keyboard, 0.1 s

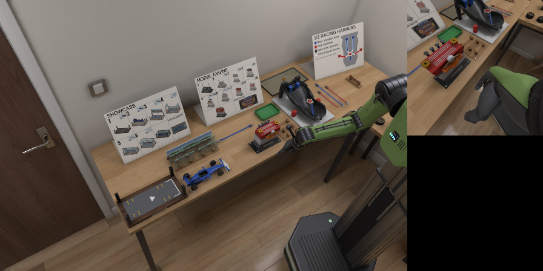R 395 1318 982, -58 81 -9, 57 48 66, 40, tips 15 9 125, 15 84 126, 6 43 74, -10 40 66. Base. Camera 1447, 0 77 64, 100 0 0

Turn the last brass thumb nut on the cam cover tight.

-
